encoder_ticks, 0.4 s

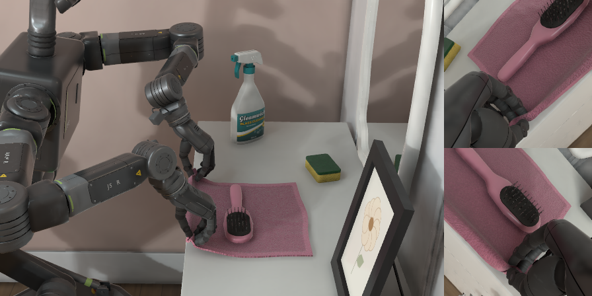R joints 77 83 -68 126 76 -64 29, 418 -316 41, -14 1 -99, 95 28 -13, 1, tips 17 43 122, 21 59 125, 4 58 124, -12 55 122, -27 57 109. L joints 102 13 -94 115 62 -83 92, 410 -67 44, -14 -2 -99, -96 23 13, 1, tips 17 -43 121, 21 -61 125, 4 -59 124, -12 -56 122, -28 -58 109. Torso joints 184. Camera 485 -1447 853, 0 88 -47, 100 1 1
2921,2997,1278,3482,2914,1320,2382,1,17,43,122,21,59,125,4,58,124,-12,55,122,-27,57,109,3210,2197,982,3352,2750,1104,3093,1,17,-43,121,21,-61,125,4,-59,124,-12,-56,122,-28,-58,109,184

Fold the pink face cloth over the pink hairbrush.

2992,2885,1331,3357,2985,1182,2333,0,17,55,117,20,49,122,5,54,123,-12,53,122,-27,56,109,3242,2213,1041,3236,2845,1113,2949,0,17,-55,116,21,-49,121,4,-54,122,-12,-55,122,-27,-57,109,184
